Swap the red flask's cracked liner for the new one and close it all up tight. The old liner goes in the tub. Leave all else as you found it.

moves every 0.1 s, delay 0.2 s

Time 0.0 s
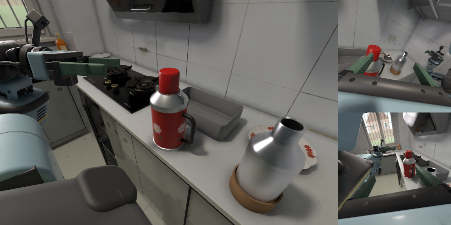C535 R546527257432507573572493569110e596594189 L468526333599507509510482402110e398596312 E548535

hold
R500498500 L500498500
R500494500e503491494 L500494500e500494500
R499488499e504483490 L499488500e500489500
R499482499e504477490 L499482499e500483500
R500478500e504474492 L500478499e499479501
R500473500501500499500e504470495 L500473500501500500500e498475503
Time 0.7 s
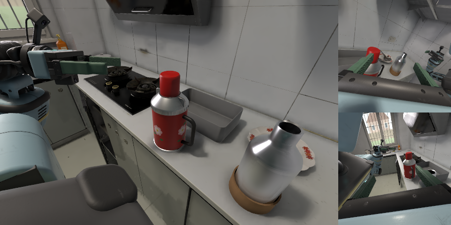C535 R546527258432507573572493569110e599592187 L469525333599506509510482402110e399596314 E548535

R500474500e503471495 L500474500e499476503
R500476499e502473495 L500476499500500499500e499478501
R500480499e500478495 L499480500e500481499
R500480500e499478495 L499480500e500480500
R500479500e499476495 L500479500e500479500
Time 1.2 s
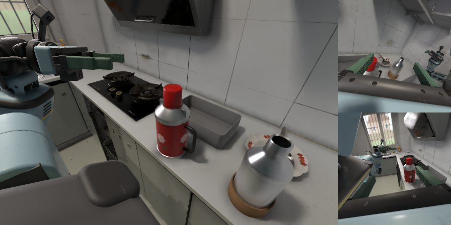C535 R549525260432507573572492569110e603588187 L471524335599505509510483402110e400595317 E548535

R500480500e498477494 L500480500e500480499
R499480500e498477493 L499480500e500480499
R499479500e498476493 L499479499e500480499
R499479499e497476493 L500479499e500480498
R500479499e496476492 L500479500501500500500e500480498
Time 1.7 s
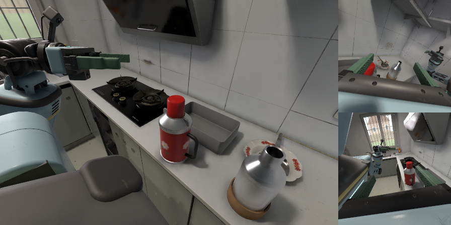C535 R552526263432507573572492569110e605588187 L474524338599505509510483402110e404596320 E548535

R500480500e496476492 L500479500e500480497
R500480500e495476491 L500480500500500500500e500480497
R500481500e494476490 L500481500e499480496
R501484501e493477489 L500483500e499481494
R502489502e490481487 L501488501499500501500e500484492
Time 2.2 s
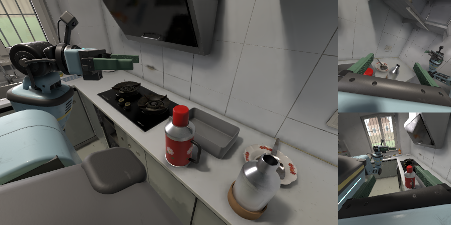C535 R558529268432507573572492569110e609589188 L481527344599505509510483402110e410600325 E548535

R503495502e491487488 L502495502e500490492
R502501502499500501500e496494492 L502501502499500501500
Re500500498
hold
hold
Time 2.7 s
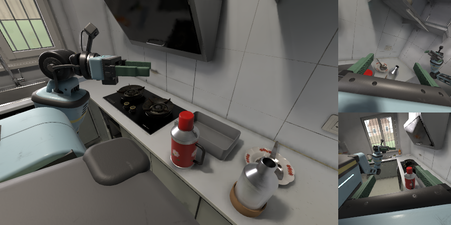C535 R564534273431507573572494569110e610591187 L486533349599507509510482402110e414602325 E548535

hold
E497501
E482504
L500499500 E454510
E420518
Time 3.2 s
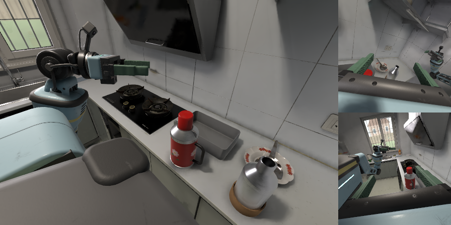C535 R562533274430507571571494570110e611590189 L483532348599507511512482402110e412601324 E547535

E390524
E368529
E358531
E360531
E376528
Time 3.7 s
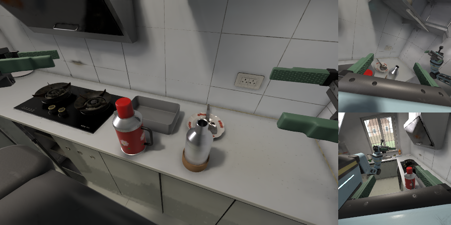C544 R521530305401507514513493599110e612587267 L413529315572507569569482430110e372598252 E509544

E402522
E437514
hold
hold
hold
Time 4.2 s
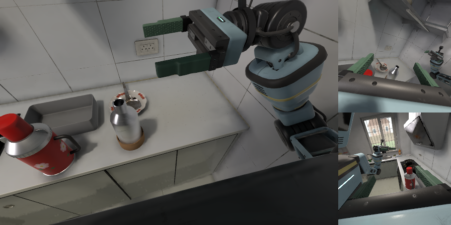C549 R489528308404507472471493596110e587585311 L386527273537507593592482465110e375597199 E485549

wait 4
B500501500
B500503500
R500500500 B501506500
B501510501
B501513501
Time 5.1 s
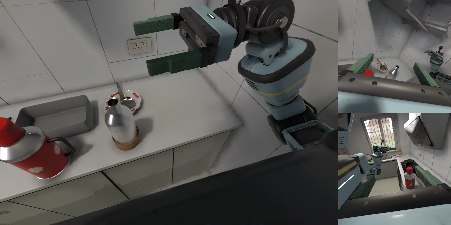C549 R488528308405507470470493595110e585585312 L386527271536507593592482466110e374596197 E484549

B501516501
B502518501
B502521501
B502523501
B503525502
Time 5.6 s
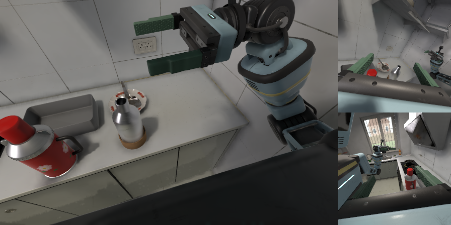C549 R488528308405507470470493595110e585585312 L386527271536507593592482466110e375596197 E484549

B503528502
B503530502
B503532502
B503533502
B503535502
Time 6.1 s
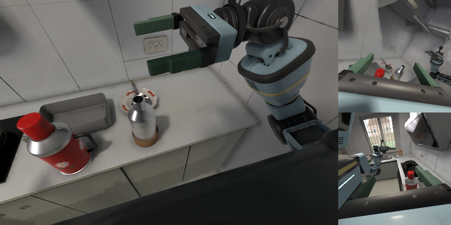C549 R488528308405507470470493595110e584585312 L386527271536507593592482466110e373596197 E484549

B503536502
B503537502
B504538503
B504539503
B504539502
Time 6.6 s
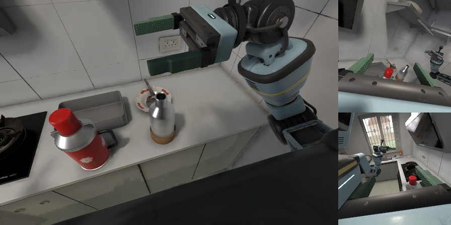C549 R488528308405507470470493595110e583585312 L386527271536507593592482466110e373596197 E484549

B504539502
B503538502
B503538502
B504537503
B504536503
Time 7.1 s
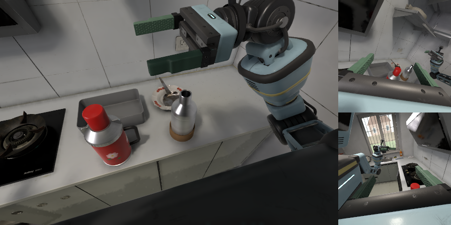C549 R488528308405507471470493595110e584585312 L386527271536507593592482466110e373596197 E484549

L500500501 B503535502
B503534502
B503533502
B503531502
B503529502
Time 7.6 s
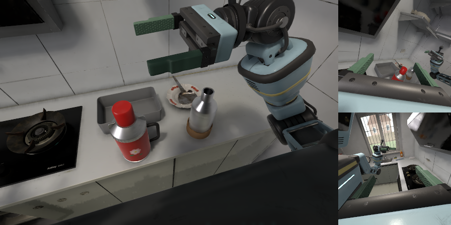C549 R488528308405507470470493595110e586585312 L386527272536507593592482466110e375596197 E484549

B503527502
B502524501
B502522501
B502519501
B501516501
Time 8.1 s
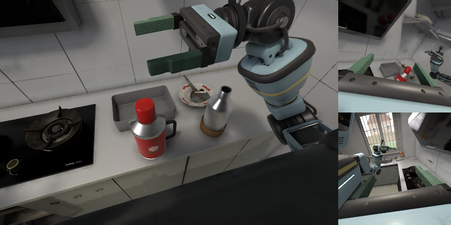C549 R488528308405507471470493595110e585585312 L386527272536507593592482466110e374596197 E484549

B501514501
B501511501
B501508500
B501505500
hold
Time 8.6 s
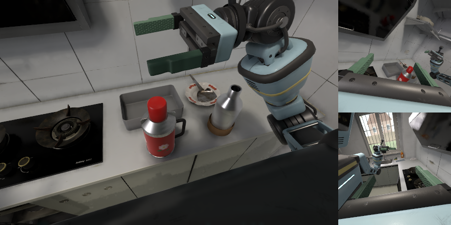C549 R488528308405507471470493595110e586585312 L386527272536507593592482466110e375596197 E484549

hold
hold
hold
hold
R503508503500501499460 L503504507499501501486
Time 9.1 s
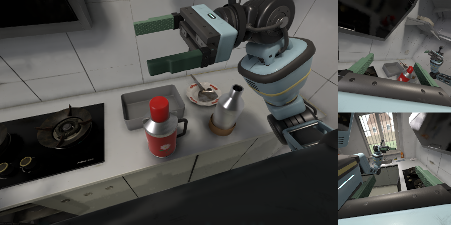C549 R488528308405507470470493595110e586585312 L386527271536507593592482466110e375596197 E484549

R508518508500502497460 L508508516497501502500
R514531514500503495460 L514514529495502504500
R518541519500504493460 L518519539493502506500
R520548521499506492463 L521523544492503507500
R520550520500507490500 L522523545492503507500
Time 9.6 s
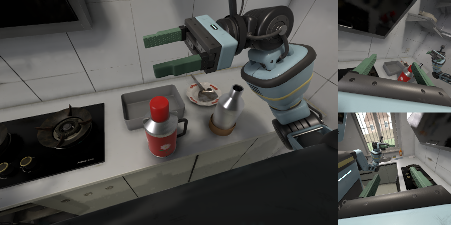C549 R492538312404512474473495596069e594589306 L390531281538514592592484464096e372593197 E484549

R520551518500507488500 L521523544492503506500
R520549518500508488500 L520521543492503506500e477454507
R517544515500508489500 L517520538493502506500e480453509
R514537512500507490500 L513517531494502505500e489473520
R514534511500506490500 L512515529495502504500e499498536
